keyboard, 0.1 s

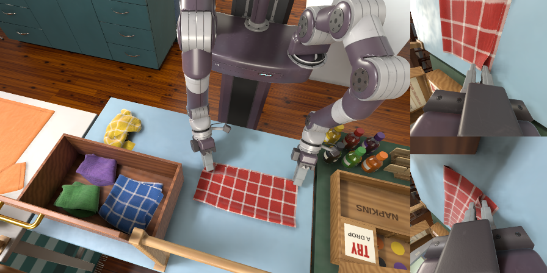R 23 826 410, 17 84 -51, -33 54 78, 16. L 340 824 353, -14 83 -54, 23 56 80, 16. Base. Camera 1657, 1 84 55, 100 -1 0

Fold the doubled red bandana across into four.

R> a2 r4 w6 L> d1 r5 w4
